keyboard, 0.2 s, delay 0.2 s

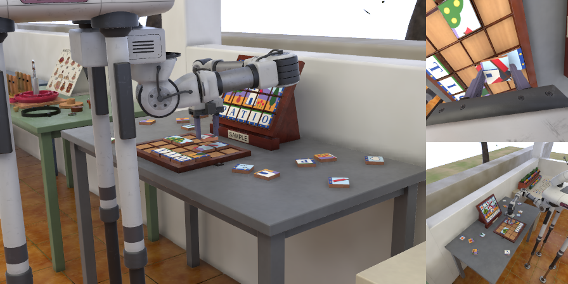R -32 443 1807, 1 100 1, 89 -2 46, 55. Base. Camera 512, -1 25 97, 100 3 0

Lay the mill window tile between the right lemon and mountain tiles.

> a11 f8 w6 q2 x5
